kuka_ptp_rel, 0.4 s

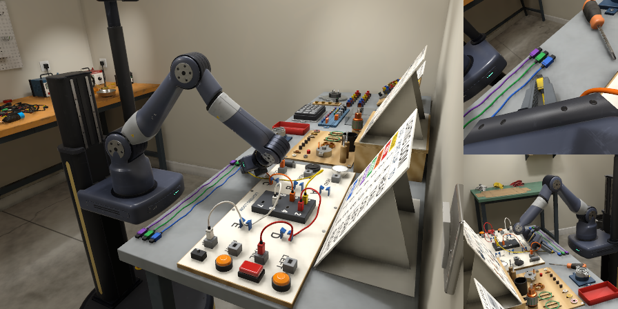R joints -10 53 75 34 96 33, 422 188 16, -68 45 -59, 55 83 0, 14. Torso joints 440. Base. Camera 924 -781 511, -46 81 -37, 88 48 -6

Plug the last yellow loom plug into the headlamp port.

PTP_REL {A1 -0.54, A2 -3.88, A3 0.50, A4 -1.23, A5 0.24, A6 1.04}
GRIP(0.0)
